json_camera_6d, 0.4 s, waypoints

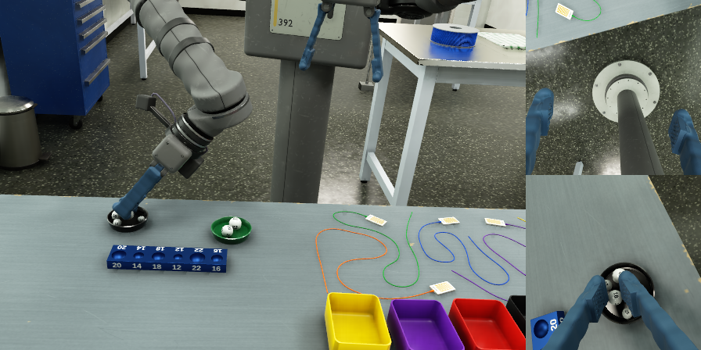R -232 53 821, -68 69 27, 11 -27 96, 13. L 146 -199 900, -6 88 47, -93 -22 30, 124. Camera 480, 6 -88 -47
{"right": {"position": [-0.232, 0.053, 0.821], "rotation": [-0.730, -0.675, -0.111, 0.107, -0.273, 0.956], "gripper": 0.013}, "left": {"position": [0.146, -0.199, 0.900], "rotation": [-0.364, 0.415, -0.834, -0.929, -0.219, 0.297], "gripper": 0.124}}

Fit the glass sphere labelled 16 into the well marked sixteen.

{"right": {"position": [-0.186, 0.038, 0.780], "rotation": [-0.737, -0.604, -0.302, -0.109, -0.336, 0.936], "gripper": 0.010}, "left": {"position": [0.146, -0.199, 0.900], "rotation": [-0.364, 0.415, -0.834, -0.929, -0.219, 0.297], "gripper": 0.124}}
